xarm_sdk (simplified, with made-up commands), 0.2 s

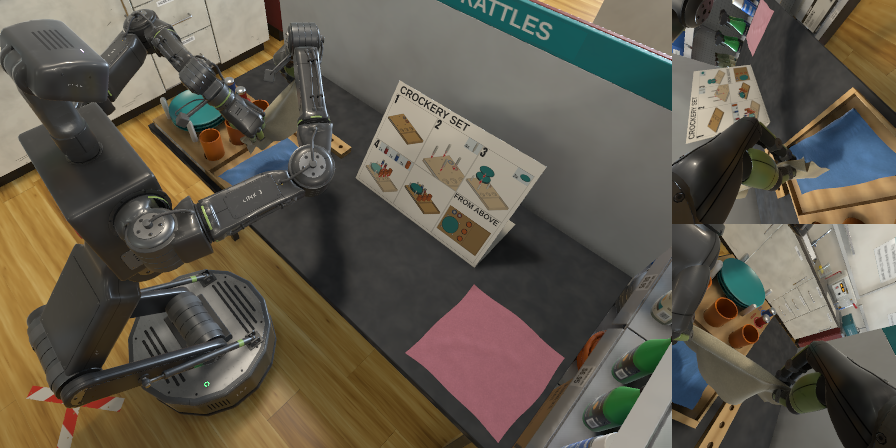R 556 37 1043, 34 2 -94, -6 100 0, 0, tips 15 35 125, 25 50 126, 6 49 126, -10 43 56, -22 41 51. L 395 25 950, 36 25 -90, -24 95 17, 0, tips 15 -34 125, 24 -47 125, 8 -49 126, -10 -42 56, -22 -42 51. Base. Camera 18 -760 1753, 37 44 -82, 76 -65 0
right.set_servo_cartesian([555.7, 37.3, 1042.6, -180.0, 19.9, -176.6])
right.set_gripper_position(0)
right.move_thumb(14.7, 35.4, 125.3)
right.move_index(24.6, 50.4, 125.6)
right.move_middle(6.4, 49.0, 126.3)
right.move_ring(-10.0, 42.9, 55.8)
right.move_little(-21.8, 41.5, 50.6)
left.set_servo_cartesian([395.2, 25.4, 950.2, 169.1, 23.9, -170.2])
left.set_gripper_position(0)
left.move_thumb(14.9, -34.2, 125.4)
left.move_index(23.7, -47.2, 124.7)
left.move_middle(7.9, -48.8, 126.4)
left.move_ring(-9.7, -42.5, 56.0)
left.move_little(-22.1, -41.7, 50.6)
base.move(0.0, 0.0, 0.0)

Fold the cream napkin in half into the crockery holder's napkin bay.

right.set_servo_cartesian([551.5, 40.6, 1029.7, -180.1, 16.0, -176.7])
right.move_thumb(15.9, 49.9, 120.6)
right.move_index(22.0, 42.8, 122.6)
right.move_middle(6.0, 42.1, 122.8)
right.move_ring(-10.2, 43.2, 55.7)
right.move_little(-21.4, 41.5, 50.5)
left.set_servo_cartesian([382.5, 26.6, 954.7, 171.2, 18.9, -171.0])
left.move_thumb(16.1, -50.4, 120.6)
left.move_index(22.4, -43.4, 123.1)
left.move_middle(5.9, -41.2, 122.6)
left.move_ring(-9.8, -42.7, 55.9)
left.move_little(-21.8, -41.7, 50.5)
base.move(0.0, -0.2, 0.0)
